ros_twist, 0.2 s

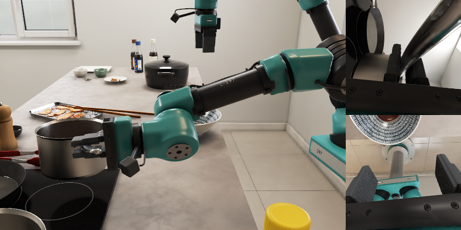R 619 -198 298, 0 0 -100, 0 -100 0, 94. L 984 285 179, 100 0 -5, 5 -16 99, 12. Camera 894 869 445, -15 -93 -34, -99 16 0

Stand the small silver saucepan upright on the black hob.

right_twist: {linear: {x: 0.000, y: 0.000, z: 0.000}, angular: {x: 0.00, y: 0.00, z: 0.00}}
right_gripper: {position: 0.094}
left_twist: {linear: {x: 0.027, y: 0.080, z: -0.137}, angular: {x: -0.10, y: -0.05, z: 0.47}}
left_gripper: {position: 0.000}
